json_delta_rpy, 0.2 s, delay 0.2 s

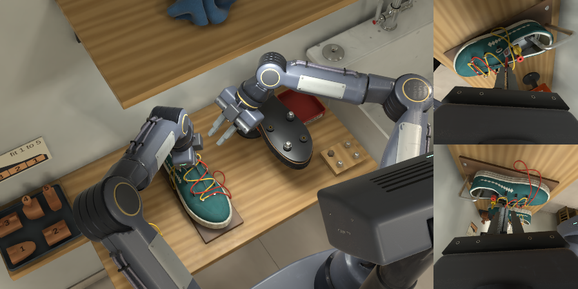R 524 -71 987, 4 61 -79, -95 -22 -21, 22. L 529 -1 938, 6 -26 -96, 88 -45 17, 4. Base. Camera -103 317 2135, 45 -28 -85, -52 -86 1

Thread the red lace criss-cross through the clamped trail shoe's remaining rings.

{"right": {"position": {"x": -1.2, "y": -8.8, "z": 4.9}, "rotation": {"roll": -0.9, "pitch": 6.9, "yaw": -8.7}}, "left": {"position": {"x": 0.8, "y": -0.9, "z": -10.8}, "rotation": {"roll": 5.3, "pitch": 1.5, "yaw": 9.2}, "grip": 0.00}}
